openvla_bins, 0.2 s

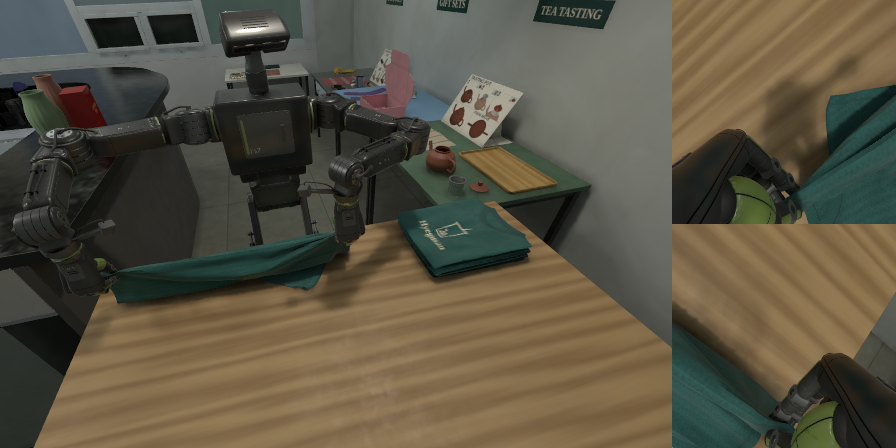R -567 138 765, -14 20 97, 21 96 -17, 0, tips 16 31 124, 21 46 124, 5 46 125, -13 47 122, -28 49 109. L 8 32 855, -12 26 96, -22 -95 23, 1, tips 15 -35 125, 22 -51 126, 2 -50 126, -12 -47 121, -28 -49 109. Base. Camera 1488, -3 -78 -63

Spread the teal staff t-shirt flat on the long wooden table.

129 135 129 130 128 129 0 128 128 128 128 128 128 128 128 128 128 128 128 128 128 128 129 137 131 130 127 129 0 128 128 128 128 128 128 128 128 128 128 128 128 128 128 128 128 128 128
